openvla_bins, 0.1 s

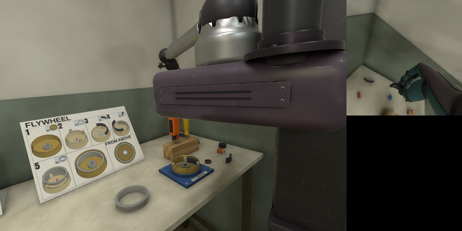R 57 -129 993, 6 98 20, 80 -17 58, 1, tips 15 38 125, 24 55 125, 6 53 126, -10 42 56, -22 42 51. Base. Camera 374, -7 -98 -20

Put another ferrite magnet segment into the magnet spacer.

128 128 128 128 128 128 0 128 128 128 128 128 128 128 128 128 128 128 128 128 128 128 119 135 128
